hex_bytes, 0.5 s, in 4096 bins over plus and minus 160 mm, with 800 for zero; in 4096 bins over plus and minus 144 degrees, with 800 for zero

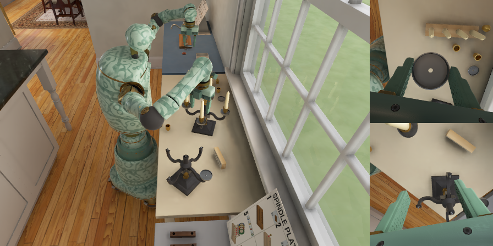R 72 685 851, 0 100 0, 86 0 -51, 69. L 33 688 1539, 0 100 0, 99 0 -13, 53. Base. Camera 1023, 0 68 74, 100 0 0

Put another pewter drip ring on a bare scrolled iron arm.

8008008008008008006077BF7FE7C77FE8027FC9AC8007F9800
